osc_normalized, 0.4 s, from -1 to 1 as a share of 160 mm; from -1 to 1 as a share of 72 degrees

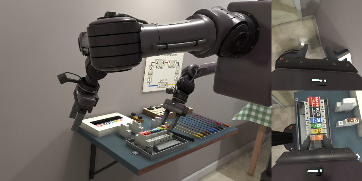R 389 -33 77, 0 47 -88, 100 0 0, 43. L 446 405 157, 30 14 -94, 90 -36 23, 63. Base. Camera -228 791 458, 70 -68 -22, -67 -73 12

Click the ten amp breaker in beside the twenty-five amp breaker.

[-0.003, -0.013, -0.017, -0.010, -0.001, 0.000, 0.45, 0.000, 0.000, 0.000, 0.000, 0.000, 0.000, -0.14, 0.000, 0.000, 0.000]
